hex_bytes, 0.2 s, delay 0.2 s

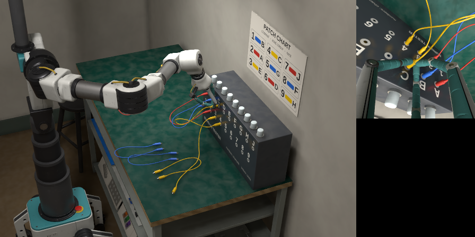R 145 1289 1854, 32 91 25, -52 -5 85, 4, tips 0 -13 197, 4 5 196, -4 4 198. Base. Camera 1489, 0 59 81, 100 0 0

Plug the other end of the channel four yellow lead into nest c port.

7EF7FA7FA76A7EF84FD44800800800800800800800800800800800800
